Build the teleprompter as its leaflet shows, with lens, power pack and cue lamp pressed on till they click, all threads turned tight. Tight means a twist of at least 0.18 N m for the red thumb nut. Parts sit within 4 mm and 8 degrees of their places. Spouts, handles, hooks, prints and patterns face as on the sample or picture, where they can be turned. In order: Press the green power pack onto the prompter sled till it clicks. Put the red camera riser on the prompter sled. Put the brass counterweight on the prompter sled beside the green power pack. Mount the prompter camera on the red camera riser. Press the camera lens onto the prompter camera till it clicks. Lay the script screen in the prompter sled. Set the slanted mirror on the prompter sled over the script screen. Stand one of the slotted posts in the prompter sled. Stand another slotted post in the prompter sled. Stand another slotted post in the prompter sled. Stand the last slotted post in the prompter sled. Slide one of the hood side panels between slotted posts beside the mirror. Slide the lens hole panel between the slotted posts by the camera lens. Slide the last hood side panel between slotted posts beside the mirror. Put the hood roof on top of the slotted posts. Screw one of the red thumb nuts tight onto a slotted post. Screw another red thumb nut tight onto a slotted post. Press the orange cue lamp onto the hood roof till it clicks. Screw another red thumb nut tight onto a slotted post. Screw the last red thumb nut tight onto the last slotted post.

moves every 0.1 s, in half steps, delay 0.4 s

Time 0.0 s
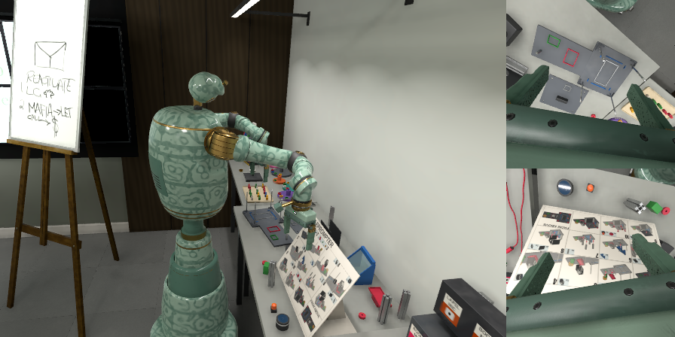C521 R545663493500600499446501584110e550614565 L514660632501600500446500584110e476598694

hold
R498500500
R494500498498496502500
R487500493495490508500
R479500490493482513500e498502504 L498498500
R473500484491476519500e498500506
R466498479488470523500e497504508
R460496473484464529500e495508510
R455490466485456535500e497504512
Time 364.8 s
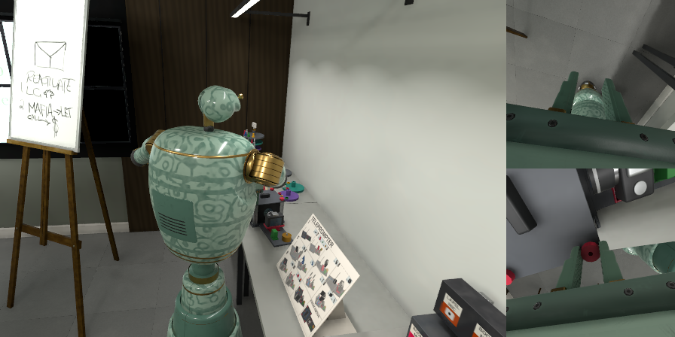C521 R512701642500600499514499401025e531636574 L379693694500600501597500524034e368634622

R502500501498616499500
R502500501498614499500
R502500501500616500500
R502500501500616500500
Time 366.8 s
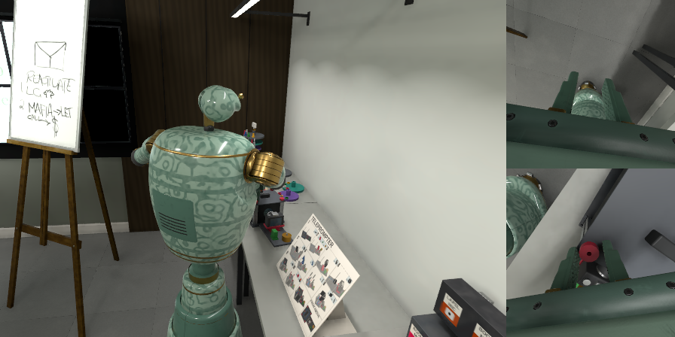C521 R513702642500600499539501592034e530637573 L379693694500600500597500524034e368634622

R501500498500386500500
R501500498500386500500
R499500497500388500500
R498500499500388500500
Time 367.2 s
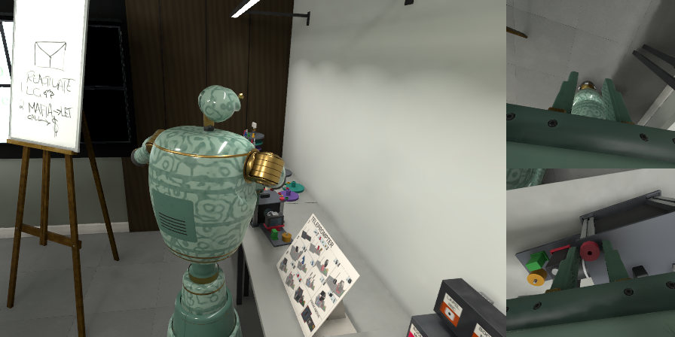C521 R513702642500600499455501589034e530637573 L379693694500600500597500524034e368634622

R500500500500388500500
R500498500500388500500e505490504
R501498498500388500500
R501498498500386500500
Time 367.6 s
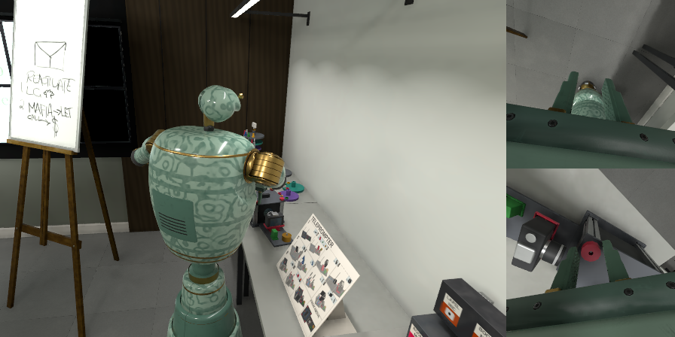C521 R512702642500600499407500537034e530637573 L379693694500600500597500524034e368634622

R501500498500388500500
R500500500500388500500
R500498500500388500500
R500498500500386500500
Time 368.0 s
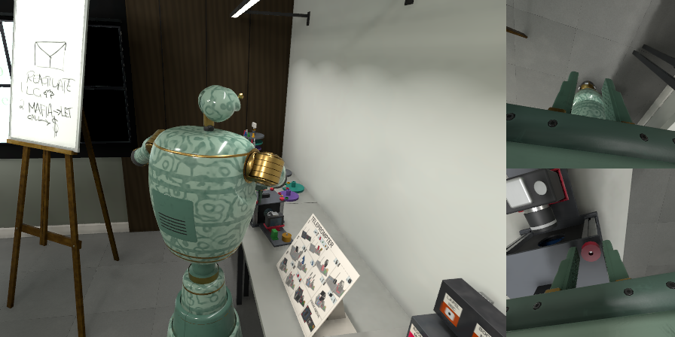C521 R512702642500600499410500457034e531636574 L379693694500600500597500524034e368634622

R500498500500386500500
R500500500500388500500
R501500498500388500500
R501500498502388501500
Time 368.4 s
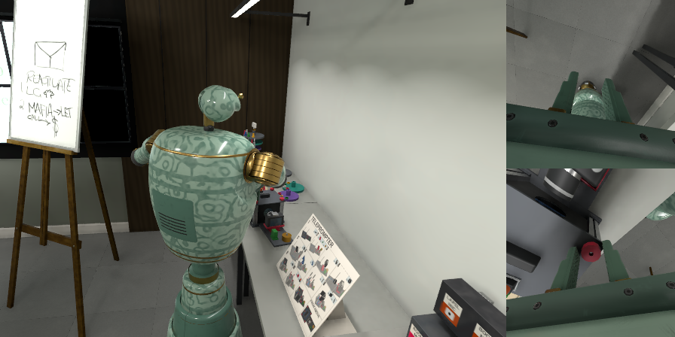C521 R512702642500600499469499405034e531635574 L379693694500600500597500524034e368634622

R501498498502392501500
R500498500500424500500
R500498500500460500480
R498500499500484500500
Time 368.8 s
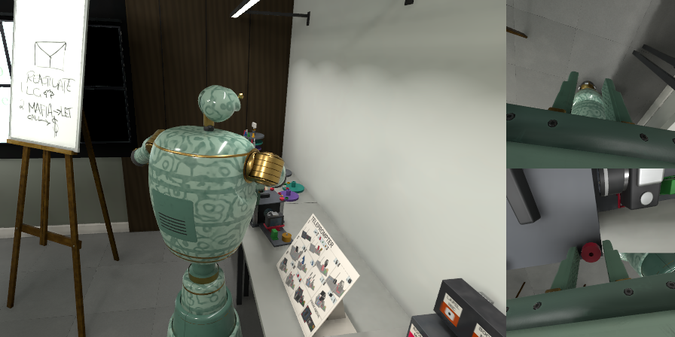C521 R513702642500600499558499418034e531635574 L379693694500600500597500524034e368634622

R501500498500494500500
hold
hold
hold
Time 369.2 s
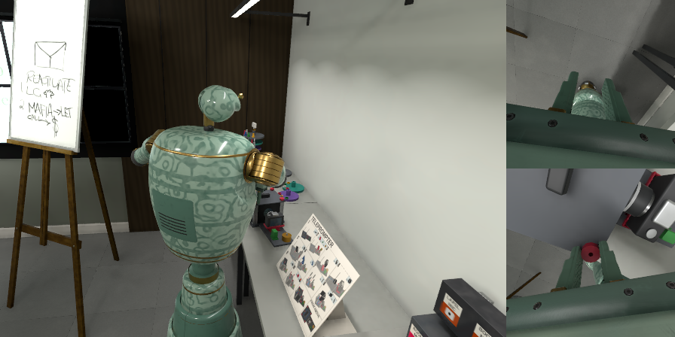C521 R512701642500600499583499445024e531635574 L379693694500600500597500524034e368634622

hold
R501500498500542500500e506496502
R501500498500584500500
R501500498500602500500
R500500500500604500500
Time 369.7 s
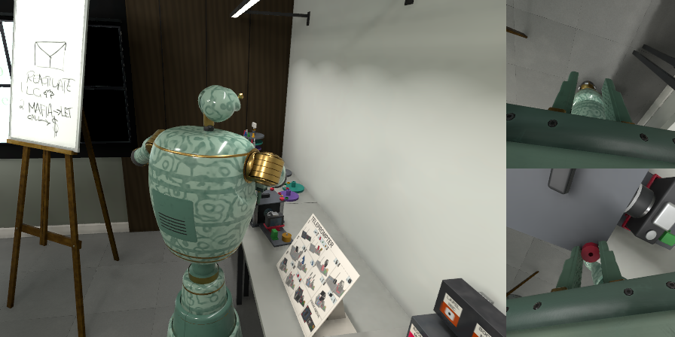C521 R512701642500600499584499446024e531635574 L379693694500600500597500524034e368634622

R500500500500606500500
R500500500500604500500
R500500500500604500500
R500500500500604500500
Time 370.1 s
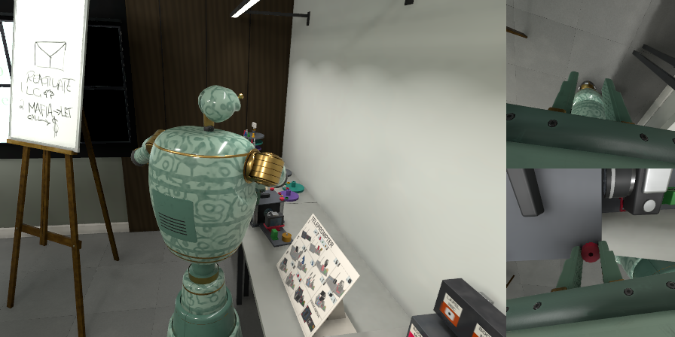C521 R513701642500600499541499409024e532635574 L379693694500600500597500524034e368634622

R500500500498606499500e497496503
R499500502498606499500
R499500502500604500500
R499500502500604500500
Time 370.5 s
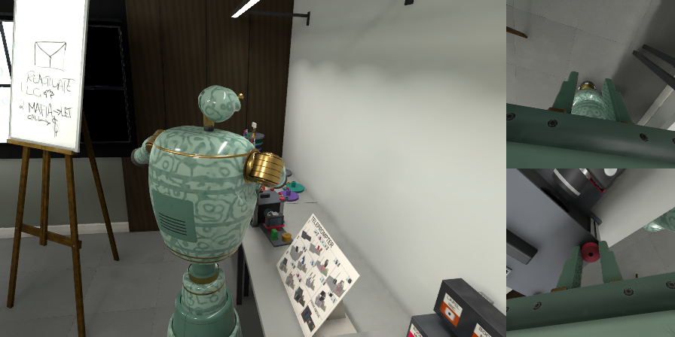C521 R513702642500600499467499406024e531636573 L379693694500600501597500524034e368634622

R501500503500604500500
R501500503500606500500
R501500503500606500500e497494503
R501500503500604500500
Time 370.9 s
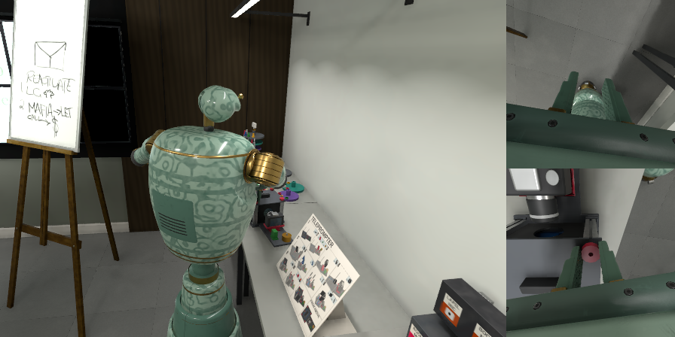C521 R512702642500600499411500455024e531636573 L379693694500600501597500524034e368634622

R501500503500606500500
R503500503500604500500
R503500503500604500500
R504500502500604500500
